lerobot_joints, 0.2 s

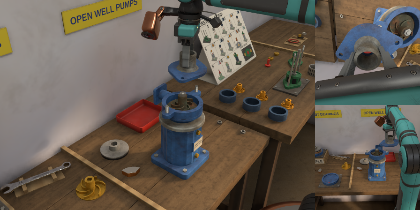R joints 19 -9 99 0 90 -20, 536 -166 1058, 0 0 -100, -1 100 0, 54. Camera 348 779 1480, 25 -81 -53, -96 -29 -1
{"j1.pos": 19.3, "j2.pos": -9.0, "j3.pos": 98.5, "j4.pos": 0.1, "j5.pos": 90.2, "j6.pos": -19.8, "grip.pos": 49}

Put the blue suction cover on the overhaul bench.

{"j1.pos": 24.5, "j2.pos": -7.0, "j3.pos": 100.6, "j4.pos": 0.1, "j5.pos": 86.3, "j6.pos": -27.0, "grip.pos": 40}
